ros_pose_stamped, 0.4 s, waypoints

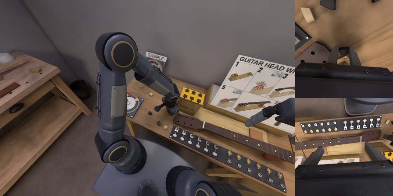R 297 -267 323, 0 0 -100, 0 100 0, 110. L 393 45 26, 11 -9 -99, 64 77 0, 26. Base. Camera 37 31 649, 51 25 -82, 44 -90 0
right_pose: {position: {x: 0.2975, y: -0.2668, z: 0.3232}, orientation: {x: 0.000, y: -1.000, z: 0.000, w: 0.001}}
right_gripper: {position: 0.1100}
left_pose: {position: {x: 0.3930, y: 0.0445, z: 0.0259}, orientation: {x: 0.337, y: 0.939, z: -0.024, w: 0.068}}
left_gripper: {position: 0.0265}
base: {forward: 0.0000, left: 0.0000, turn_left: 0.000}

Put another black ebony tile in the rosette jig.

right_pose: {position: {x: 0.2971, y: -0.2662, z: 0.3234}, orientation: {x: 0.000, y: -1.000, z: 0.000, w: 0.001}}
left_pose: {position: {x: 0.3823, y: 0.0708, z: 0.0271}, orientation: {x: 0.337, y: 0.939, z: -0.024, w: 0.067}}
left_gripper: {position: 0.0227}
base: {forward: 0.0000, left: -0.0002, turn_left: 0.000}
